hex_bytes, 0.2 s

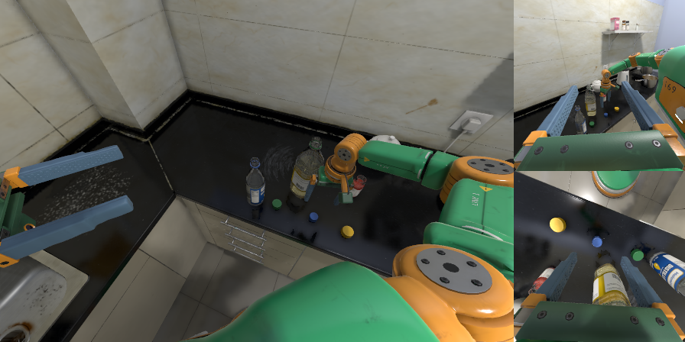R 201 551 308, -2 100 0, -99 -2 14, 80. L -168 194 137, 87 7 50, 50 -5 -86, 80. Camera 1492, 0 80 60, 100 0 0

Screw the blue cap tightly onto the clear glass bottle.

807800800800800800000800800800800800800000
